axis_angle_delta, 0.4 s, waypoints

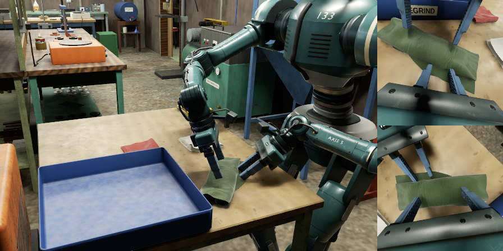R 417 31 56, -31 20 -93, 57 82 -1, 100. L 333 36 17, 64 -34 -69, -47 -88 0, 40. Base. Camera 891 757 518, -43 -83 -37, -89 45 2

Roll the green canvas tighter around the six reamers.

right position: -3.0 3.0 -0.4; rotation: 0.22 0.22 -0.95 6.2
left position: -0.3 0.2 -0.7; rotation: 0.50 0.86 0.10 1.4
base: 0.0 0.0 0.0
